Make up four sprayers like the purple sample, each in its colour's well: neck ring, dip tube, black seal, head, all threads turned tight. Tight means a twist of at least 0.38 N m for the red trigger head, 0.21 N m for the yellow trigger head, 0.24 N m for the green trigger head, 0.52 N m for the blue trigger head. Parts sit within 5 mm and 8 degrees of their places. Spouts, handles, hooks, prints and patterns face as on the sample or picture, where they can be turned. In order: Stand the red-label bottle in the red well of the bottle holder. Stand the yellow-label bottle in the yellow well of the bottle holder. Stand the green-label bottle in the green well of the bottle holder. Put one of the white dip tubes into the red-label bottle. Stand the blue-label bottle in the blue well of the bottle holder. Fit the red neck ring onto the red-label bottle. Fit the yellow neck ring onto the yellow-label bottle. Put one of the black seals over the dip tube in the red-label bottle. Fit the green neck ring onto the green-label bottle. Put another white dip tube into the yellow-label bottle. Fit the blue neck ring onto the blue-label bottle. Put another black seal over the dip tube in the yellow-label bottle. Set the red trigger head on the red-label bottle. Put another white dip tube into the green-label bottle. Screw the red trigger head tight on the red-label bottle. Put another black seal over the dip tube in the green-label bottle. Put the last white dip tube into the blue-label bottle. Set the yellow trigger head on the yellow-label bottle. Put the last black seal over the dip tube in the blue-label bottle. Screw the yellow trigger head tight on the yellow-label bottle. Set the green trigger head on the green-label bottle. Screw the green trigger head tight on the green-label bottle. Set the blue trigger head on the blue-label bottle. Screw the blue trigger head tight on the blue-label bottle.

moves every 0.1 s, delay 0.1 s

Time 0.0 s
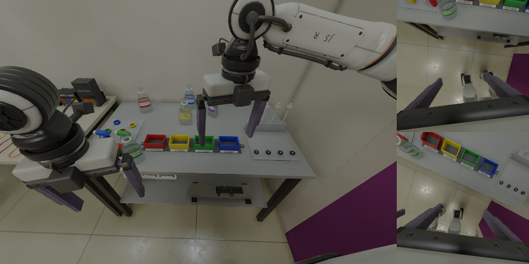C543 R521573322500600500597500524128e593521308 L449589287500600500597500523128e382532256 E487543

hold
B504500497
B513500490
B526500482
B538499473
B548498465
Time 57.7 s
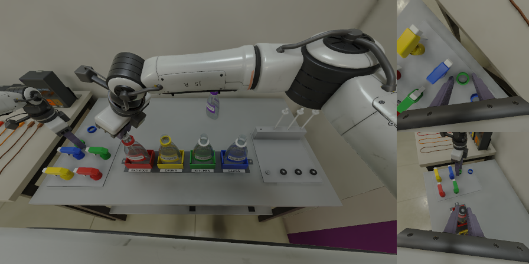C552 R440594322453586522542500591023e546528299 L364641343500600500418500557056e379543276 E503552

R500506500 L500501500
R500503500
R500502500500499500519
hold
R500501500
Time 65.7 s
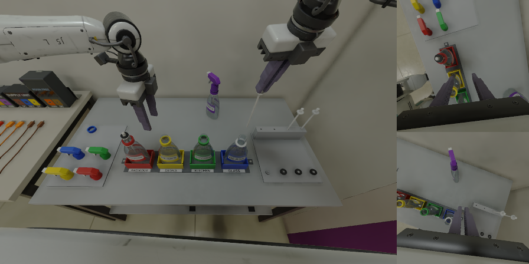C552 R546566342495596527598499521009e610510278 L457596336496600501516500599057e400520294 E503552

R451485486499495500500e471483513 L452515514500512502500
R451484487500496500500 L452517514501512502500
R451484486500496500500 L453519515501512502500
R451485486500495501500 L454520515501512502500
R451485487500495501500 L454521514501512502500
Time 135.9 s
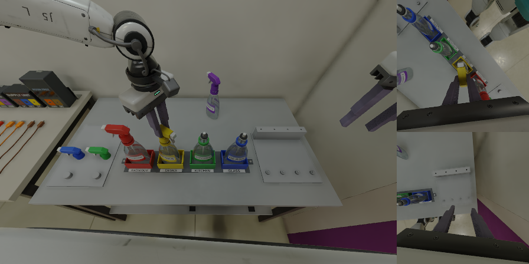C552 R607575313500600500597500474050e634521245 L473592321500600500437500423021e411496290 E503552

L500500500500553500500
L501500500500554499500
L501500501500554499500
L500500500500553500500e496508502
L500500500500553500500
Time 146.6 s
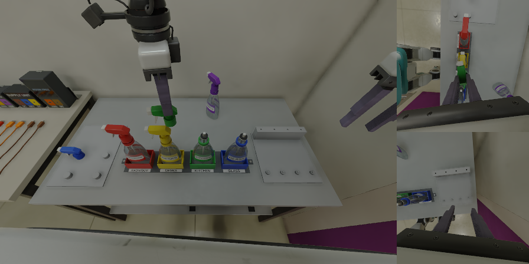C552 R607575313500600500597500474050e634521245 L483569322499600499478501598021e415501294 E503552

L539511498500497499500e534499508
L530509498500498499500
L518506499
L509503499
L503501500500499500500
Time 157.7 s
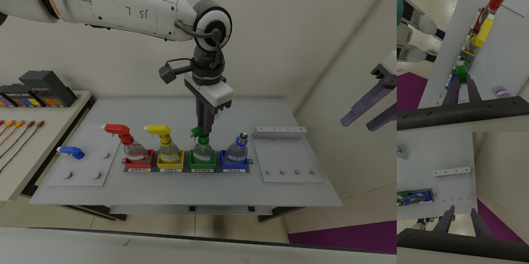C552 R607574314500600500597500474050e634521245 L506588321500600500455500589021e435504301 E503552

L500501501500553500500
L500501500500553500500
L500501500501552500500
L500501500501552500500
L500501501500553500500
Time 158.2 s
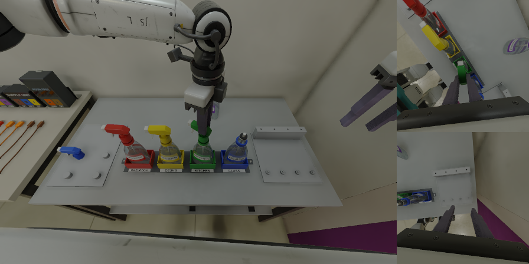C552 R607575313500600500597500474050e634521245 L506589321500600500551500586021e434510303 E503552

L500501501500553500500
L500501501500552500500e498505501
L500501500501553500500
L500501500501553500500
L500501501500552500500
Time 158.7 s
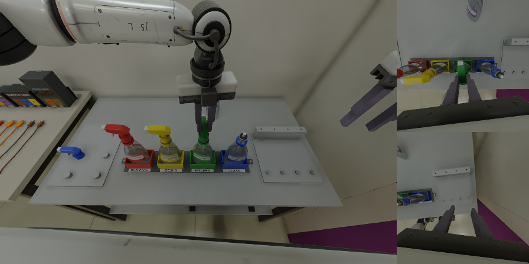C552 R607575313500600500597500474050e634521245 L506589321500600500600500503021e433514304 E503552

L500501501500552500500
L500501500501552500500
L500501500501546500500e500504501
L500501501500537500500
L500500501500522500500
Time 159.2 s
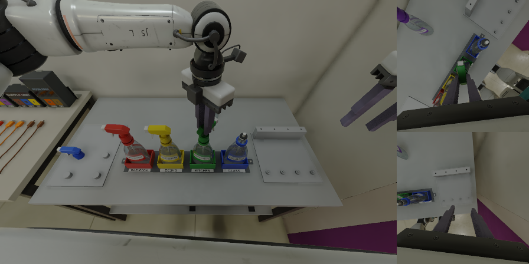C552 R607575314500600500597500474050e634521245 L506589321500600500560500420021e432519305 E503552

hold
hold
hold
L500500500501500500519
hold
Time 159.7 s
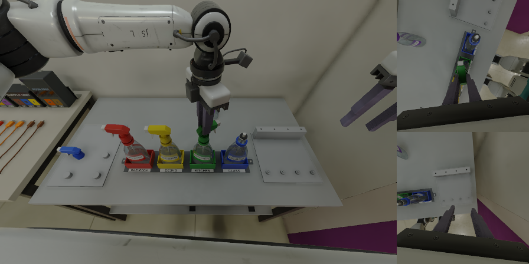C552 R607575314500600500597500474050e634521245 L506589322500600500543500410021e432519305 E503552

hold
L500500501500500500500
hold
hold
L501495499500496500540
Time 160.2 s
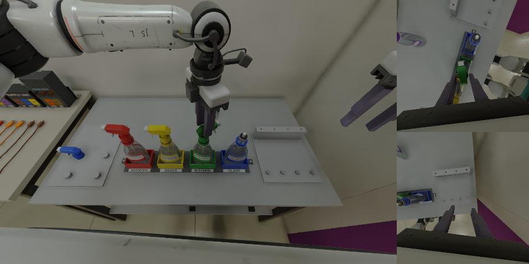C552 R607575313500600500597500474050e634521245 L506589322500600500543500410040e432519305 E503552

L500486499500489500540
L500481500500483500527
L500484500500481500500
L500490500500474500500
L500496500500460500500e501489497
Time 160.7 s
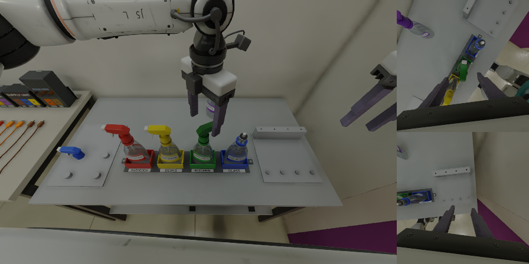C552 R607575314500600500597500474050e634521245 L506582322500600500566500425088e432515305 E503552

L500499500500451500500e501489497
L500500500500448500500
L500501500500448500500
L500500500500448500500e501490497
L500500500500448500500
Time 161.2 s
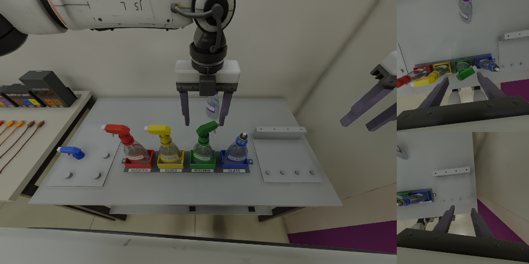C552 R607575313500600500597500474050e634521245 L506581322500600500600500509088e433511303 E503552

L500500500500447500500
L500500500500447499500
L500500500500448499500e501488495
L500500500500448500500
L500499500500448500500
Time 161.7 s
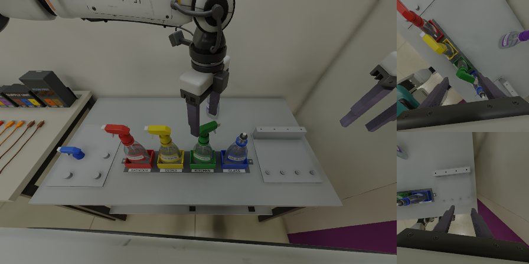C552 R607575313500600500597500474050e635521245 L506581322500600500546500589088e434505301 E503552

L500500500500448500500
L500500500500448500500
L500500500500447500500e505486493
L500500500500447500500
L500500500500448500500
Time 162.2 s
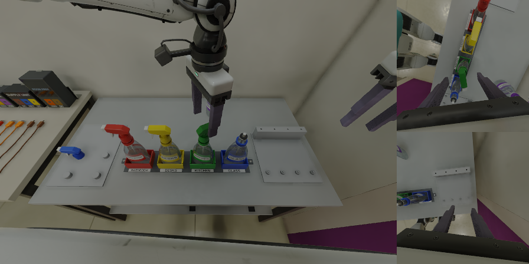C552 R607575313500600500597500474050e634521245 L506581322500600500449500586088e436499298 E503552

L500500500500448500500
L500500500500448500500
L500500500501448500500e508484491
L500500500501448500500
L500500499500448500500
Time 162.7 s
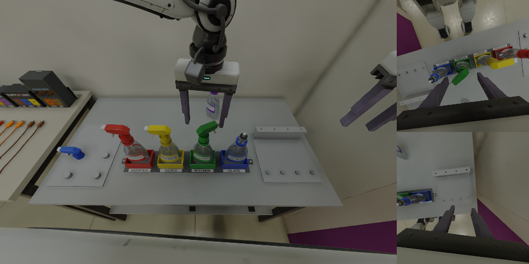C552 R607575314500600500597500474050e634521245 L506581322500600500400500503088e439492294 E503552

L500500500500448500500
L500499500500448500500
L500499500500448500500e513486487
L500500500500448500500
L500505500500455500500
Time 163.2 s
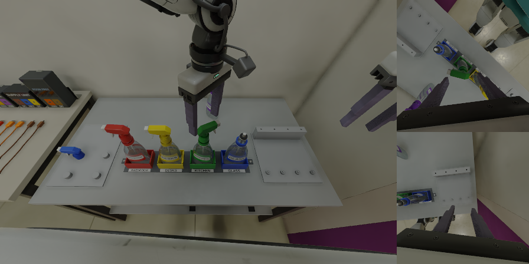C552 R607575313500600500597500474050e634521245 L506581322500600500443500418088e445484289 E503552

L500515500500469500500
L500519500500479500460
L500516500500482500460
L500510500500486500460
L500504500
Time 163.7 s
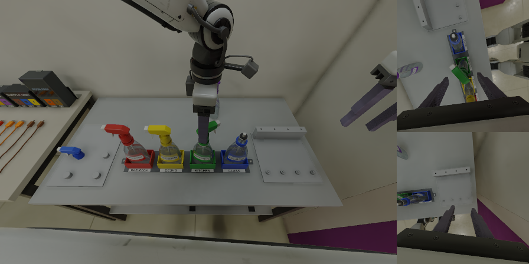C552 R607575313500600500597500474050e634521245 L506588322500600500493500400088e451483286 E503552

L500501500500499500500
L500500500500500500460
L500500500500500500460
L500500500500500500471
hold
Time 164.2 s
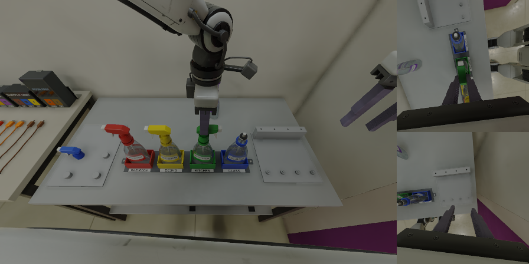C552 R607575314500600500597500474050e634521245 L506589322500600500496500400021e452483286 E503552

hold
L500500500500516500500
L500500500500533500500
L500500500500543500500e481515516
L500500500500548500500
L500500500499551499500
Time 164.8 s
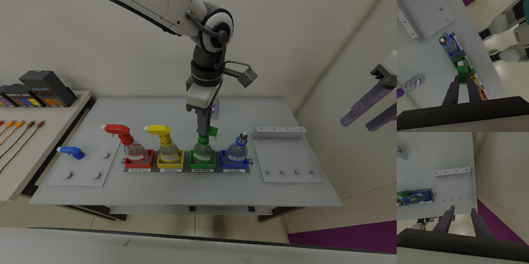C552 R607575314500600500597500474050e634521245 L506589321499600500455500411021e447486290 E503552

L500500500499552500500
L500500500500552500500
L500501500500552499500
L500501500500552499500
L500500500500552500500
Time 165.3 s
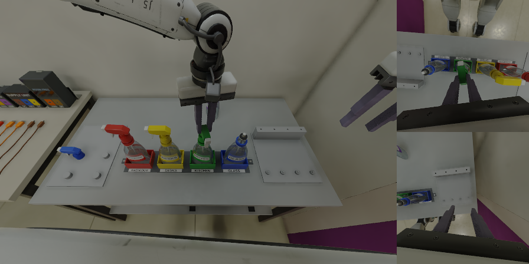C552 R607575313500600500597500474050e634521245 L506589322500600500401500488021e440495296 E503552

L500500500500552500500
L500500500500551500500e495511505
L500500500500551500500
L500500500500552500500
L500500501500552500500
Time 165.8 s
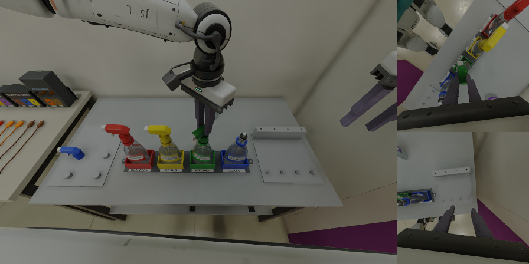C552 R607575313500600500597500474050e634521245 L506589321500600500436500576021e437502300 E503552

L500500501500550500500e497509504
L500500500500542500500
L500500500501532500500
L500500500501523500500
L500500501500518500500
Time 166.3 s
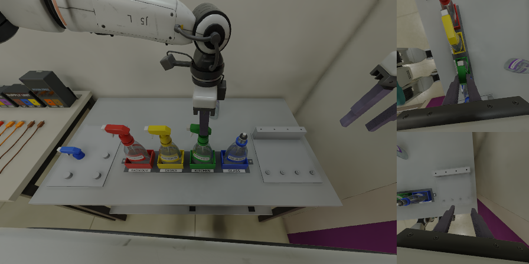C552 R607575314500600500597500474050e634521245 L506589321500600500514500599021e435507302 E503552

L500501500500514500500
L500501500501510500500
L500501500501507500500
hold
hold
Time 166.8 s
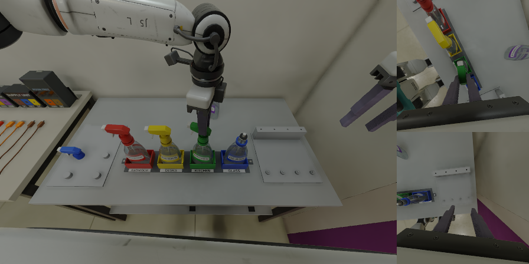C552 R607575314500600500597500474050e635521245 L506589322500600500532500595021e434508303 E503552

L501500500500492500500
L501500500500481500500
L500500501500479500500
L500500500500483500500
L500500500500488500500e502494498
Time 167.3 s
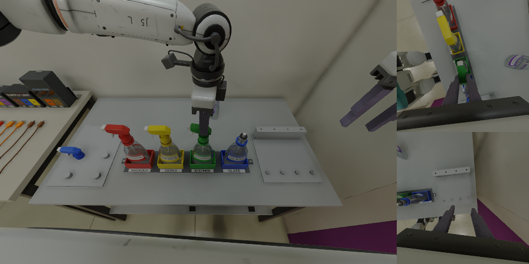C552 R607575313500600500597500474050e634521245 L506589322500600500512500599021e435508302 E503552

L500500500500492500529
L500500500500496500500
hold
hold
hold
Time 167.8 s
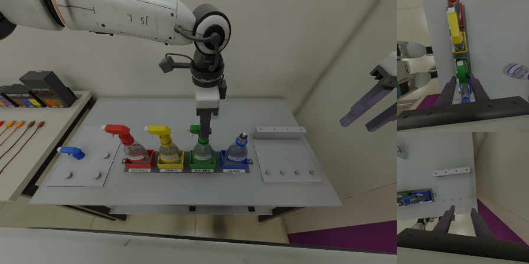C552 R607575313500600500597500474050e635521245 L506590322500600500498500600050e435506302 E503552

hold
L500499500
L500493500
L499485500
L493476500
L484472500
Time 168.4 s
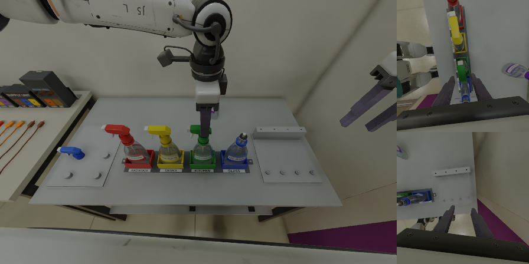C552 R607575313500600500597500474050e634521245 L505585322500600500498500600050e435505301 E503552

L470481501
L456494502
L449500503
L448502502e457502485
L449502502
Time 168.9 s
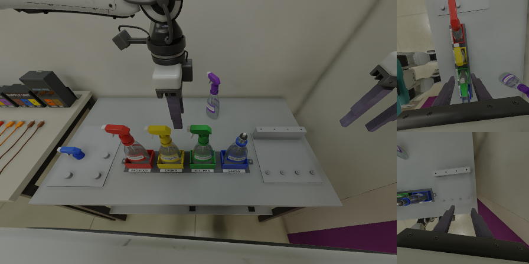C552 R607575313500600500597500474050e635521245 L484579322501600500499500600050e417502296 E503552

L449502502
L448502502
L448502502
L448502502e467509476
L448502503e470509475
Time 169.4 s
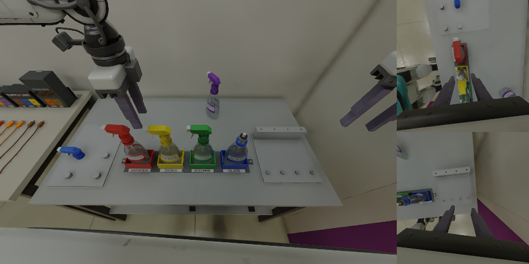C552 R607575313500600500597500474050e635521245 L456580324501600500499500600050e394507285 E503552

L449501502e472512475
L449502502e474513474
L449505502500501501500
L451509502
L454518502
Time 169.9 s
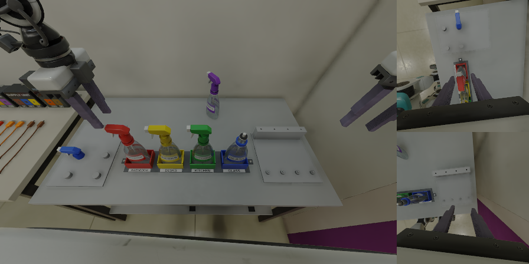C552 R607575313500600500597500474050e634521245 L427581325501600500500500600050e378514270 E503552

L457526502
L459530502
L460532503
L460532502
L459532502
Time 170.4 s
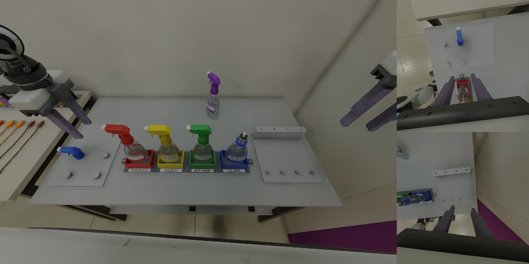C552 R607575314500600500597500474050e634521245 L404597326501600500500500600050e370524260 E503552

L459532502e495508489
L460532502
L461531502
L462530501
L467525502
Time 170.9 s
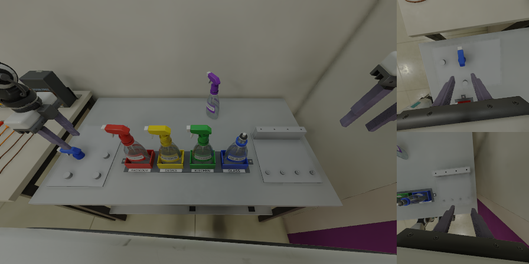C552 R607575313500600500597500474050e634521245 L381615327501600500499500600050e368530255 E503552

L475520502
L485512501
L492506500
hold
hold
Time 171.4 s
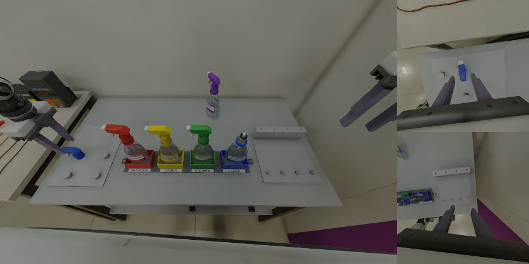C552 R607575313500600500597500474050e634521245 L371622327500600500500500600050e368532256 E503552

hold
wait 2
L501506501
L502513501500501500500
L502516500
L501515500
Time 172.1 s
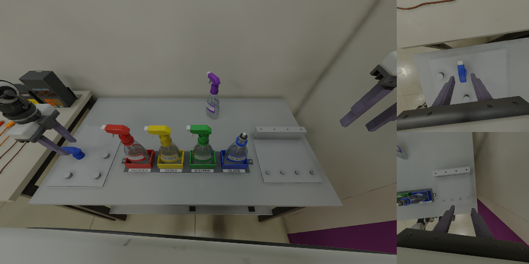C552 R607575313500600500597500474050e634521245 L372626327500600500500500600050e368532257 E503552

L500513500
L500511500
L500508500
L500504500
hold
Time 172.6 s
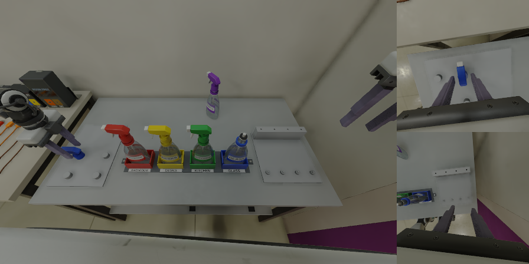C552 R607575313500600500597500474050e634521245 L372632327500600500500500600050e369534259 E503552

hold
L500500500500500500460
L500500500500500500460
L500500500500500500460
L500500500500500500460
L500500500500500500479
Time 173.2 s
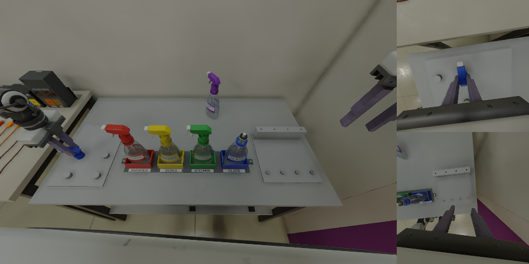C552 R607575313500600500597500474050e634521245 L372632327500600500500500600021e369534259 E503552

hold
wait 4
L500493500
L501484500
L506471500500499500500
L512460500
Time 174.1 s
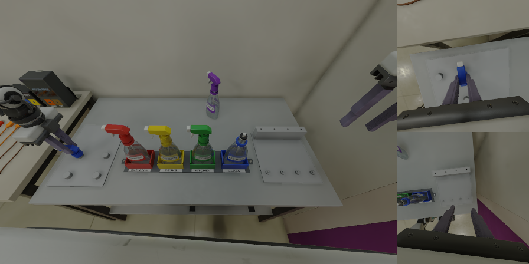C552 R607575313500600500597500474050e635521245 L372627327500600500500500600021e368533258 E503552

L522458499500499500500
L531461498499498500500
L536463498499498500500
L537464499499498500500
L537464499
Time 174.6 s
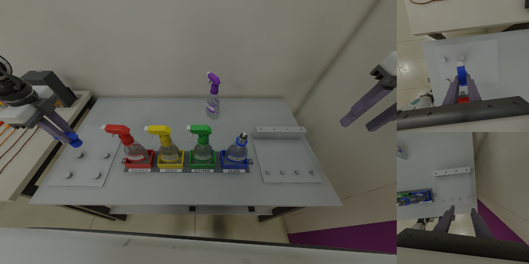C552 R607575313500600500597500474050e634521245 L387605327500600500497500600021e367530254 E503552

L538464498500498499500
L537464498
L537464498499498500500e508483514
L537464498499498500500e510480515
L538464498500498500500e511481515
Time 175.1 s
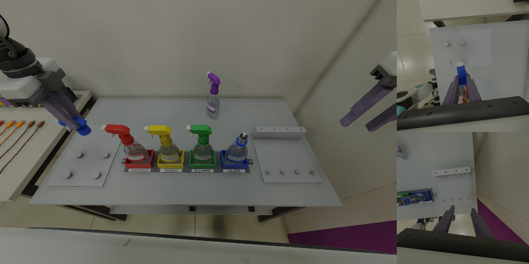C552 R607575313500600500597500474050e635521245 L408585326499600500493500600021e370523260 E503552

L539467498500498499500e513481517
L541472499500498499500
L545482499500498499500
L549492498500497500500
L551498497500497500500
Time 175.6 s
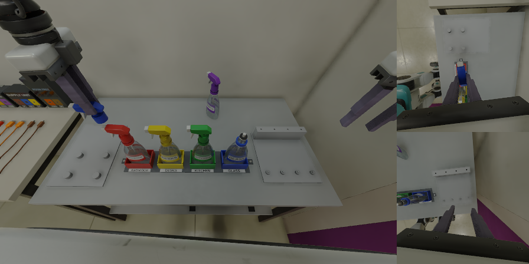C552 R607575314500600500597500474050e634521245 L431570325500600500489500599021e378513270 E503552

L552500497500498499500e526485524
L552500498500498499500e529484523
L552500498500497499500e532486523
L552500498500497499500
L552500498500497499500
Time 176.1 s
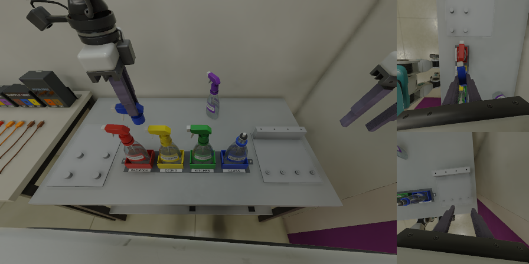C552 R607575313500600500597500474050e634521245 L460570323499600500484500599021e394504284 E503552

L552500497500497499500
L552500498500498499500
L552500498500498499500e543492515
L552500498501497499500e545492512
L552500498501497500500e546495510
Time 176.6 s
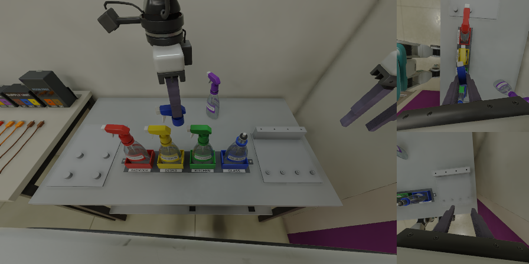C552 R607575313500600500597500474050e634521245 L489570322500600499479501598021e417500295 E503552

L552500497500497500500e547498508
L552502498500497499500e547500505
L551504498501498499500
L549508498501498499500
L547511498501497499500
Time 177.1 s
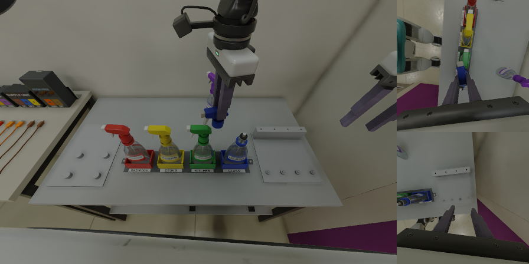C552 R607575313500600500597500474050e634521245 L518571320499600500473500596021e444499299 E503552

L540511498
L531509499500499500500
L519506500500499499500
L509504500
L503501500
